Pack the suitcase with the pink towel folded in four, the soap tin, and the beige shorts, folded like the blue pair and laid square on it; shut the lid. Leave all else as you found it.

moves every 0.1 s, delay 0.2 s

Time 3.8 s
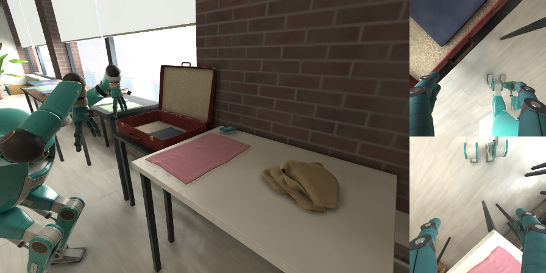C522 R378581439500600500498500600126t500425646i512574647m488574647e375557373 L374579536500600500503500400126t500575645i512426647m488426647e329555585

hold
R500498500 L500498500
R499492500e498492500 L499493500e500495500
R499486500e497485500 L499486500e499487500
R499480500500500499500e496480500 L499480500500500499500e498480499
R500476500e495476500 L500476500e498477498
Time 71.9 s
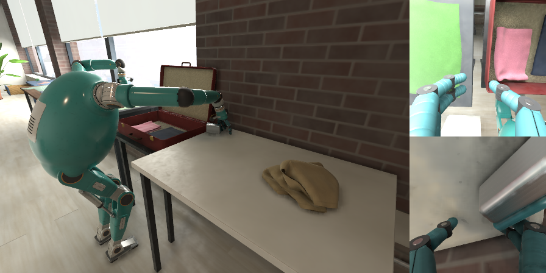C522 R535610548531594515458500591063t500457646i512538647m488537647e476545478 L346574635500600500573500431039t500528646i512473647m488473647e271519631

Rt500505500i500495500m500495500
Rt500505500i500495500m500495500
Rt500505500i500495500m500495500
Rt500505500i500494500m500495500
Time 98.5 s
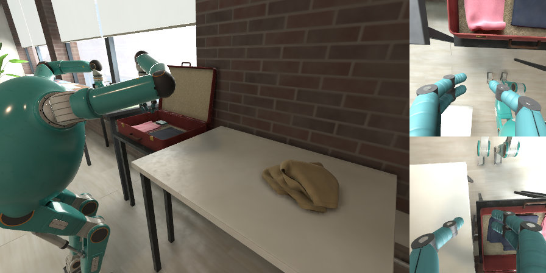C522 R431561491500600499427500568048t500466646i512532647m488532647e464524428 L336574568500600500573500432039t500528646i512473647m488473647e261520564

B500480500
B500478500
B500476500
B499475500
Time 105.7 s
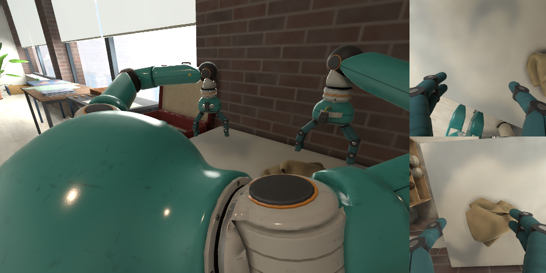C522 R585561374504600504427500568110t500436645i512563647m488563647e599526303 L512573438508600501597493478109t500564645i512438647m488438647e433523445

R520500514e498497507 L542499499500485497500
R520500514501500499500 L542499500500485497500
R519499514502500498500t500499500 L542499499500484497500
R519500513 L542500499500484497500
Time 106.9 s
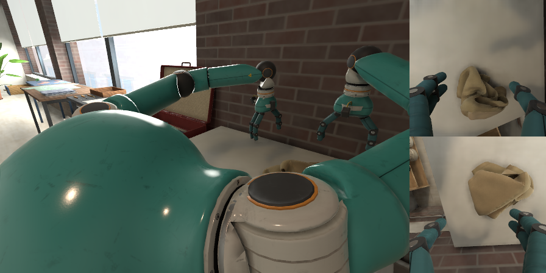C522 R611559392509599510428500569110t500436645i512563647m488563647e595526317 L568572438516598508586482548110t500564646i512438647m488438647e484524428

L508500500
R500499500
hold
B501500500
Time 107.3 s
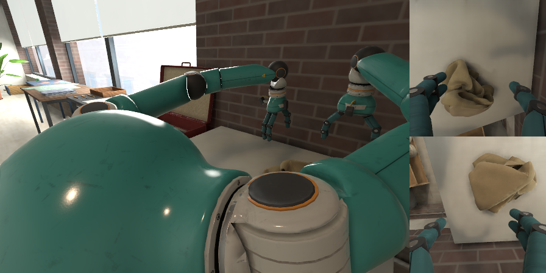C522 R614559394510599511428500569110t500436645i512563647m488563647e594526319 L574572438517598509581480555110t500564646i512438647m488438647e490524424

B510500499
B524500497
B538500496
L504504504500500501500 B545500495
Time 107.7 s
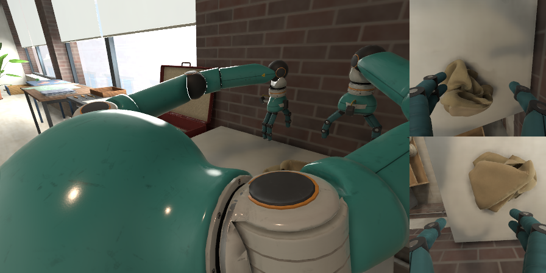C522 R616558396511599511428500569110t500436645i512563647m488563647e597526322 L577571440518598510581479554110t500564646i512438647m488438647e493524427

B543500495
B531500497
B514500499
hold
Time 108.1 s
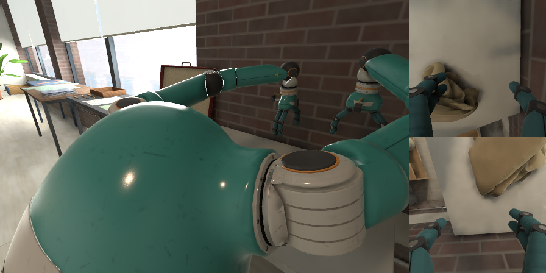C522 R631560409510599510429500570110t500436645i512563647m488563647e609526333 L592573453517598509582481553110t500564646i512438647m488438647e507524439

hold
L499499499
hold
hold
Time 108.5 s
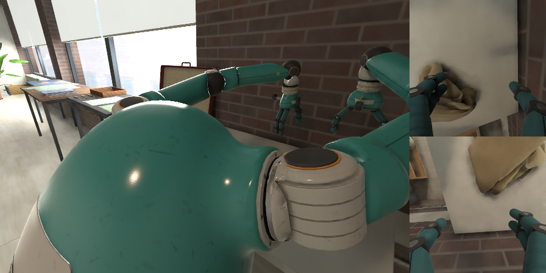C522 R630559408510599511429500570110t500436645i512563647m488563647e609526333 L591571452517598510582480553110t500564646i512438647m488438647e507524439

hold
hold
R501501497500497500500t500508500i500492500m500494499 L499503497500507501500t500491500i500506500m500506500
R501502495499494500500t500513500i500488500m500489499 L499506495500513503500t500487500i500511500m500511500
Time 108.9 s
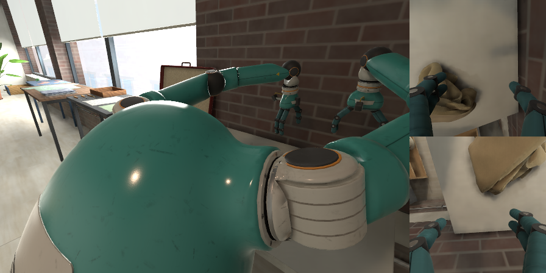C522 R631559408510599510429500570110t500436645i512563647m488563647e609526333 L591572452517598510582480553110t500564646i512438647m488438647e508524440

R501503493499492500500i500488500m500489500 L498506494500515503500
R501502493499492500500t500508500i500488500m500488500 L498505493500516503500t500493500i500511500m500511500
R502502493499493500500t500504500i500488500m500487500 L498506493500516503500t500496500i500511500m500511500
R501503493499493500500t500504500i500488500m500488500 L498506493500516503500t500496500i500511500m500511500
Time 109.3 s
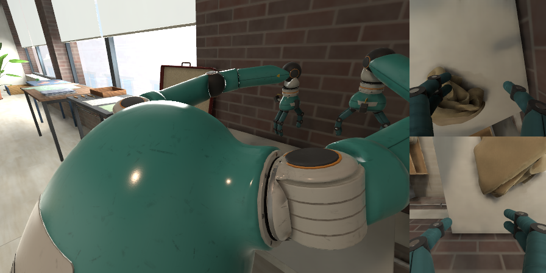C522 R631560405510599510422501562086t500448645i512550647m488551647e611526331 L591574450515599506593484534087t500552646i512449647m488449647e508525440

R501503493499492500500t500505500i500489500m500489500 L498506494500516503500t500494500i500511500m500511500
R501502494499492500500t500508500i500495500m500495500 L498506493500516503500t500492500i500511500m500512500
R501502494498493500500t500509500i500496500m500495500 L498507493500515503500t500492500i500512500m500512500
R502502493498493500500t500509500 L498507493500515503500t500492500i500511500m500511500
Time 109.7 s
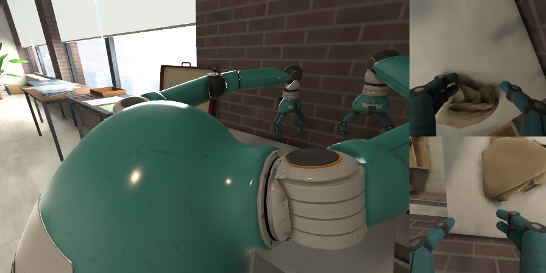C522 R632561403509599510415502553068t500453645i512538647m488538647e612527328 L590577447512599503599488510068t500546646i512461647m488461647e509527439

R502502493499493500500t500501500i500496500m500496500 L498506494500516503500t500491500i500506500m500505500
R502502493499493500500t500508499i500491499m500491499 L499506493500516503500t500489500i500504500m500504500
R501503493499492500500t500502500i500498500m500498500 L499506493501515503500t500498499i500503499m500503499
R501503493499492500500t500511499i500495499m500494499 L498506494501515504500t500492498i500509498m500509498
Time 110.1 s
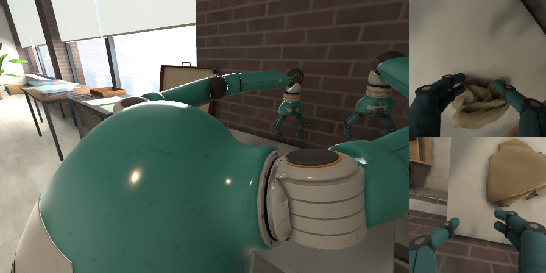C522 R633562400508599509410503543057t500460645i512534646m488534646e613528326 L589580443508600501599492487049t500536646i512471647m488470647e510528438

R502502493499493500500t500500501i500504500m500504500 L498506494500516504500t500498500i500501500m500501500
R501502493499493500500t500499500 L498506493500516503500t500490499i500505499m500505499
R501503494499492500500 L498506493500515503500t500498501i500496501m500496501
R501502494499493500500t500498500 L498506494500514503500
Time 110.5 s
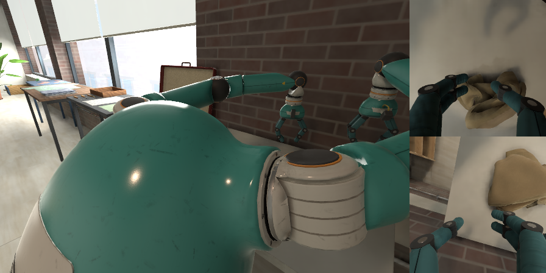C522 R633563396507599508406504533051t500465646i512533646m488533646e614529323 L588582441503600500593498463038t500530645i512475646m488475646e512530436

R501501496499496500500 L499504496500509502500
Li500498500
hold
hold
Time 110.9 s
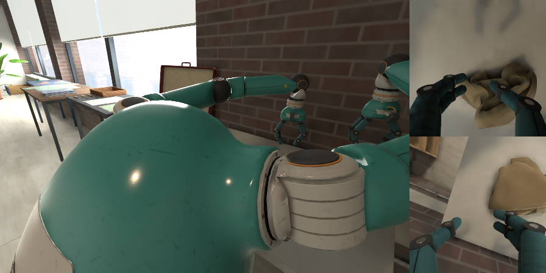C522 R633564395507600507404505526055t500463645i512535646m488535646e614529321 L587584439500600500587500451040t500529646i512472647m488472647e513530435

L499509501500501500500t500495500i500505500m500505500
L497519501500502500500
L496523501500503500500t500495500i500505500m500505500
L497522500500503499500t500495500i500505500m500505500
L497522498500503500500t500494498i500504499m500505499
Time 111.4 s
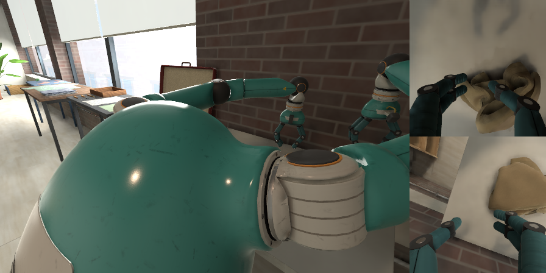C522 R633564395507600507404505526055t500463645i512535646m488535646e614529322 L586589439500600500586500449032t500525646i512476647m488476647e512534437

L496521497500502500500t500498500i500503500m500503500
L496522497500502500500t500494498i500505499m500505499
L497521497t500501501i500501500m500500501
L497521495500501500500m500499500
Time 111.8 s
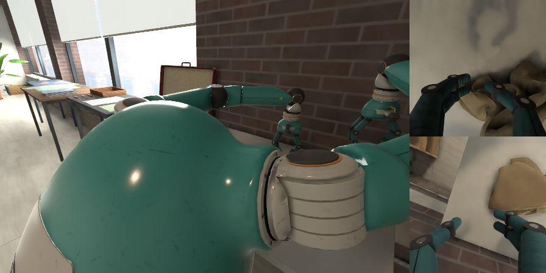C522 R633564395507600507404505526055t500463645i512535646m488535646e614529322 L585599438500600500584500446023t500520645i512480646m488480646e510539440

L497521493
L495519490
L494514488
L496507492i500499500
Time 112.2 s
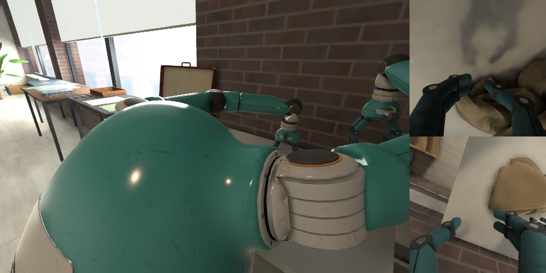C522 R633564395507600507404505526055t500463645i512535646m488535646e614529322 L583608435500600500583500445023t500521646i512481646m488480647e509543441

hold
hold
L500500500
hold
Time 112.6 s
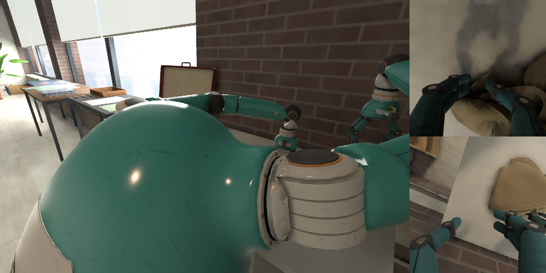C522 R633564395507600507404505526055t500463645i512535646m488535646e614529322 L582611433500600500583500445024t500521646i512480646m488480646e508544441

L500501500
L500503500
L500503500
L500503500
L500503500
L500503499
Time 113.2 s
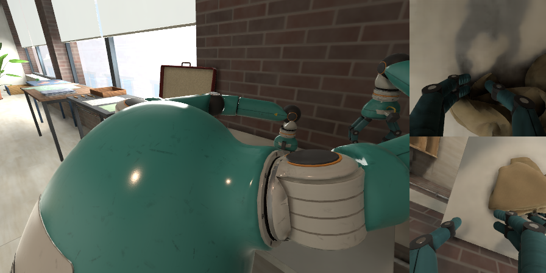C522 R633564395507600507404505526055t500463645i512535646m488535646e614529322 L582612433500600500583500445024t500521646i512480646m488480646e508545441

L500502499
L500503500
L500503500
L500503500
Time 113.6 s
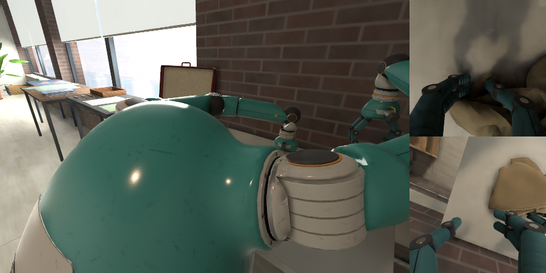C522 R633564395507600507404505526055t500463645i512535646m488535646e614529322 L582613432500600500583500445024t500521646i512480646m488480646e508545441

L500503500
L500503500
hold
hold
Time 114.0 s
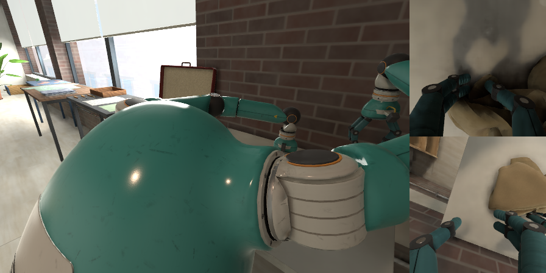C522 R633564395507600507404505526055t500463645i512535646m488535646e614529322 L582614432501600500583500445023t500520645i512480646m488480646e508546441

L500503500501500502500
L500503500502500504500
L500503500504500506500
L500503500504500507500t500502500
L499504503503500506500t500502501
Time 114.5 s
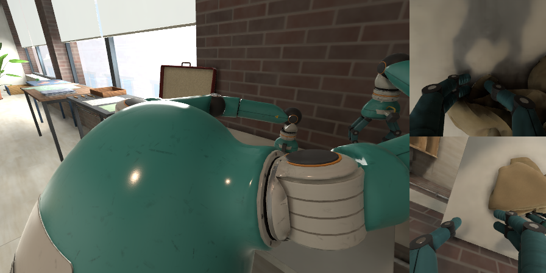C522 R633564395507600507404505526055t500463645i512535646m488535646e614529322 L582614432497600502583503445023t500520645i512480646m488480646e511545439

L498504507502500504500t500503501
L497503511502500503500
L497503512
L497503512
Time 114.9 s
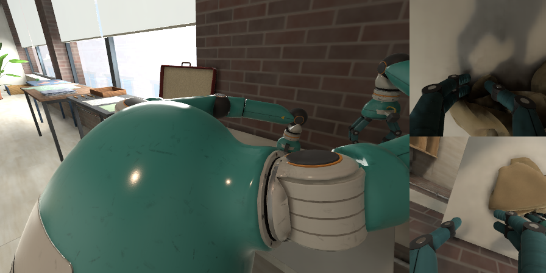C522 R633564395507600507404505526055t500463645i512535646m488535646e614529322 L582613434491599506582510444024t500521645i512480646m488480646e514545436

L497503513
L497503513t500502501
L497503513
L497503513
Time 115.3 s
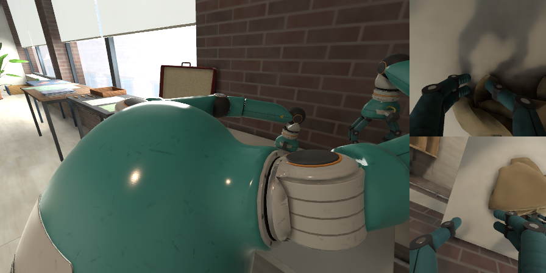C522 R633564395507600507404505526055t500463645i512535646m488535646e614529322 L581613438490599506582511444025t500522645i512480646m488480646e513545437

L497503513t500501501
L498503513t500500501
L498503513
L497503513
